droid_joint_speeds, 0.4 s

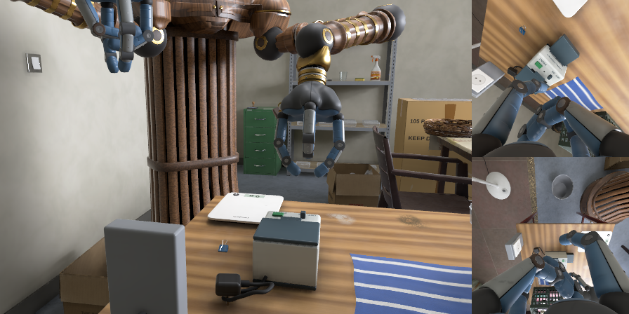R joints 77 104 -77 108 107 -97 -56, 583 -458 1145, 0 0 -100, 0 100 0, 0, tips 0 34 116, 38 0 179, 0 -7 140, -38 0 179. L joints 18 95 -101 98 77 -59 41, 729 -128 936, 30 -29 -91, -67 62 -42, 0, tips 0 -35 116, 23 0 179, 0 7 140, -23 0 179. Torso joints 271. Camera 1287 -630 1112, -84 50 -20, 51 86 0

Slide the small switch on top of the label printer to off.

[0.00, 0.00, 0.00, 0.00, 0.00, 0.00, 0.00, 1.00, 0.000, 0.000, 0.000, 0.000, 0.000, 0.000, 0.000, 0.000, 0.000, 0.000, 0.000, 0.000, 0.00, -0.02, 0.00, -0.01, 0.00, 0.03, -0.08, 1.00, 0.000, 0.000, 0.000, 0.000, 0.000, 0.000, 0.000, 0.000, 0.000, 0.000, 0.000, 0.000, 0.000]
